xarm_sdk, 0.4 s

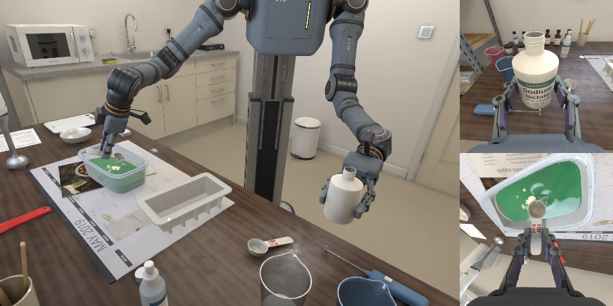R 422 -580 133, -13 -42 -90, 86 40 -31, 20. L 696 17 148, 72 -64 -28, -66 -75 0, 62. Camera 1157 -243 501, -89 4 -45, 3 100 2
right.set_servo_cartesian([421.5, -580.4, 133.5, -160.7, 18.0, 120.9])
right.set_gripper_position(159)
left.set_servo_cartesian([695.7, 17.2, 148.2, -180.0, -73.7, -41.5])
left.set_gripper_position(496)

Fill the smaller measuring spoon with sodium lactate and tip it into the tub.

right.set_servo_cartesian([423.7, -568.0, 137.7, -146.7, 32.3, 127.4])
right.set_gripper_position(97)
left.set_servo_cartesian([695.4, 17.2, 148.8, -179.9, -73.8, -41.6])
left.set_gripper_position(445)
